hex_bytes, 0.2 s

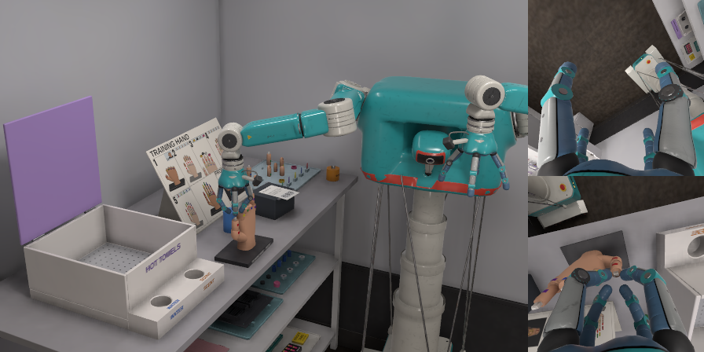R -81 761 1711, 3 100 -1, -99 3 -11, 19, tips 0 -17 122, 17 0 122, 0 16 122, -17 0 123. L 494 572 1452, 0 100 0, -93 0 36, 126, tips 0 73 123, 73 0 123, 0 -73 123, -73 0 123. Base. Camera 921, 0 36 93, 100 0 0

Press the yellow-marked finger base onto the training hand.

7F57F75F57FF8007E1D1F8007F080881280080780080C807800800800800800800800800800000800800800800800800800800800800800800800800800
